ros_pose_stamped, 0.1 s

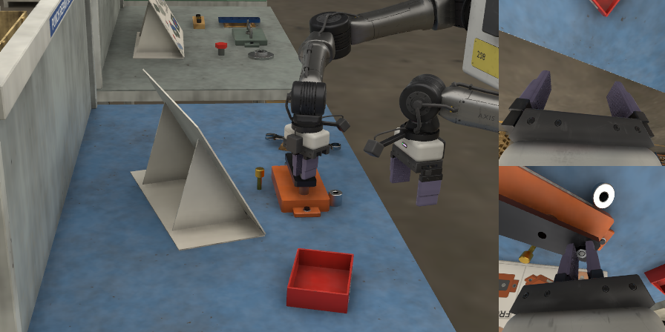R 569 23 86, 0 0 -100, -42 91 0, 16. L 491 369 191, 0 0 -100, 0 -100 0, 94. Base. Camera 1174 1531 787, -27 -88 -39, -96 29 2
right_pose: {position: {x: 0.5694, y: 0.0235, z: 0.0860}, orientation: {x: -0.215, y: 0.977, z: 0.000, w: 0.000}}
right_gripper: {position: 0.0161}
left_pose: {position: {x: 0.4908, y: 0.3694, z: 0.1911}, orientation: {x: -1.000, y: 0.000, z: 0.000, w: 0.000}}
left_gripper: {position: 0.0940}
base: {forward: 0.0000, left: 0.0000, turn_left: 0.000}

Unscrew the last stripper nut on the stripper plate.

right_pose: {position: {x: 0.5694, y: 0.0235, z: 0.0860}, orientation: {x: -0.270, y: 0.963, z: 0.000, w: 0.000}}
right_gripper: {position: 0.0311}
left_pose: {position: {x: 0.4907, y: 0.3693, z: 0.1911}, orientation: {x: -1.000, y: 0.000, z: 0.000, w: 0.000}}
base: {forward: 0.0000, left: 0.0001, turn_left: 0.000}
